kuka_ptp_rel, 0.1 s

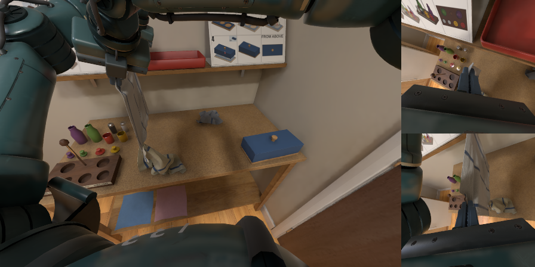R joints 129 -20 -91 68 -70 49 -123, 356 330 483, 28 65 -71, 67 -66 -34, 2. L joints 119 36 -106 48 72 -106 36, 581 470 480, 8 53 -84, 59 -71 -39, 2. Torso joints 423. Base. Head 19 41. Camera 109 27 599, 71 24 -66, 32 -95 0

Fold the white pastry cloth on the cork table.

R: PTP_REL {A1 0.15, A2 0.00, A3 0.48, A4 -0.50, A5 0.21, A6 0.58, A7 -0.39}
R: GRIP(0.2)
L: PTP_REL {A1 0.32, A2 -0.38, A3 0.14, A4 -0.56, A5 -0.09, A6 -0.37, A7 -0.41}
L: GRIP(0.1)
SET_torso({t1 -8.9})
